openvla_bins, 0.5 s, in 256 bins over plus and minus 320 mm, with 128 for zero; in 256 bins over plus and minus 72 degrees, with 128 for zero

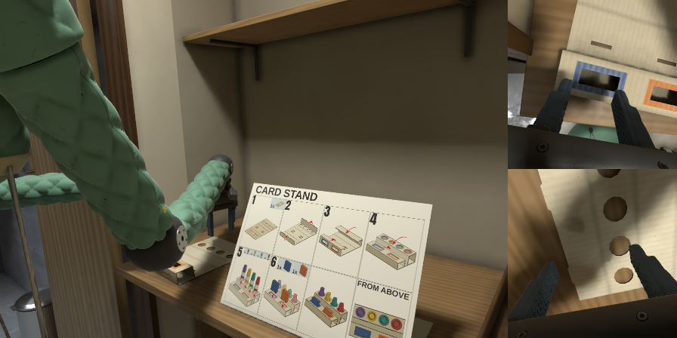R -108 201 1196, 1 99 13, -70 10 -70, 79. L -315 212 1060, 32 85 42, 71 9 -70, 45. Base. Camera 464, -6 -98 -18

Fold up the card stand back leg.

130 136 129 128 130 128 182 130 133 130 128 130 128 105 128 128 128
